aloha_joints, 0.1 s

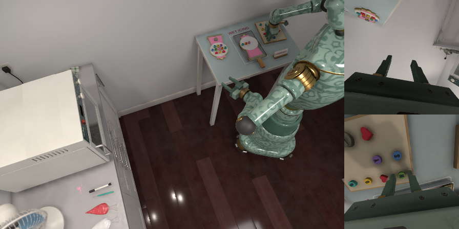R joints 47 51 -70 95 86 -90 14, 414 -297 29, 1 0 -100, -83 56 -1, 32. L joints 34 74 -96 132 97 79 -85, 365 278 171, 97 -13 -19, 13 99 0, 52. Torso joints 454. Base. Camera 0 1020 1428, 34 -26 -91, -73 -68 -8
[0.590, 1.291, -1.678, 2.306, 1.690, 1.372, -1.485, 0.47, 0.814, 0.889, -1.230, 1.665, 1.508, -1.566, 0.249, 0.29, 0.454, 0.000, 0.000, 0.000]

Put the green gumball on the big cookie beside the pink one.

[0.590, 1.291, -1.678, 2.306, 1.690, 1.372, -1.485, 0.47, 0.809, 0.885, -1.231, 1.656, 1.500, -1.557, 0.241, 0.29, 0.454, 0.000, 0.000, 0.000]
